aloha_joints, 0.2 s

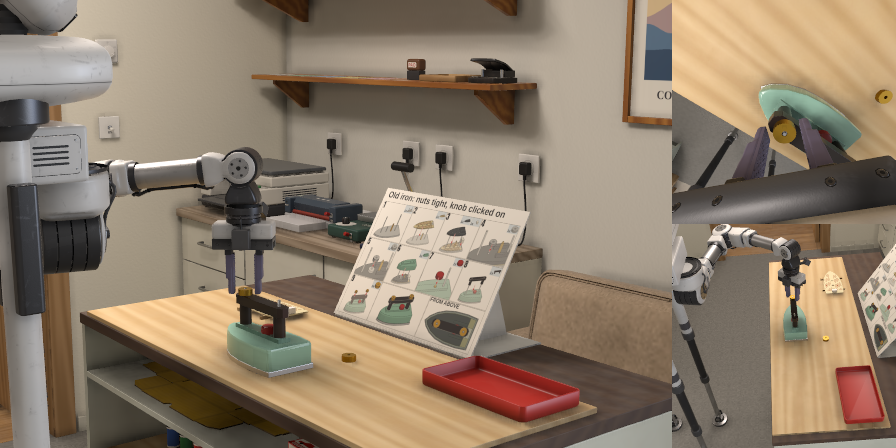R joints -78 93 81 122 82 96 86, 627 118 137, 0 -1 -100, 76 -65 0, 37. Torso joints 652. Base. Camera -355 -1483 580, 59 79 -17, 80 -60 0
[-1.366, 1.623, 1.409, 2.126, 1.432, 1.675, 1.507, 0.34, 0.652, 0.000, 0.000, 0.000]

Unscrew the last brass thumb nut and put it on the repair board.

[-1.365, 1.620, 1.413, 2.126, 1.436, 1.672, 1.507, 0.34, 0.652, 0.000, 0.000, 0.000]
